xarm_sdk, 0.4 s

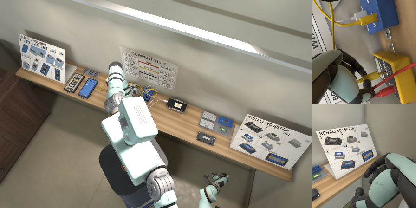R 345 -325 264, 39 57 -72, 86 -51 5, 14, tips 14 21 90, 14 58 92, 6 36 63. L 239 543 69, -6 84 -54, -99 -12 -8, 2, tips 15 -28 90, 16 -47 92, 6 -38 53. Base. Camera -114 -357 1592, 26 39 -88, 85 -53 1
right.set_servo_cartesian([344.8, -324.8, 264.2, 175.8, -43.5, 62.0])
right.set_gripper_position(144)
right.move_thumb(13.9, 20.7, 90.2)
right.move_index(14.2, 57.9, 91.5)
right.move_middle(5.6, 36.1, 62.5)
left.set_servo_cartesian([238.9, 543.4, 69.3, -171.7, 56.8, -76.2])
left.set_gripper_position(24)
left.move_thumb(14.6, -27.7, 90.5)
left.move_index(15.5, -47.3, 92.1)
left.move_middle(5.6, -37.8, 52.9)
base.move(0.0, 0.0, 0.0)

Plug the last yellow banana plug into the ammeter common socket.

right.set_servo_cartesian([344.9, -324.7, 264.2, 175.7, -43.5, 62.1])
right.set_gripper_position(149)
right.move_thumb(13.9, 20.8, 90.1)
right.move_index(14.4, 57.8, 92.1)
right.move_middle(5.6, 36.1, 62.6)
left.set_servo_cartesian([238.0, 542.4, 59.7, -171.8, 56.8, -76.2])
left.set_gripper_position(0)
left.move_thumb(15.0, -32.9, 88.3)
left.move_index(16.3, -42.2, 89.3)
left.move_middle(5.5, -37.9, 53.4)
base.move(0.1, 0.1, 0.0)
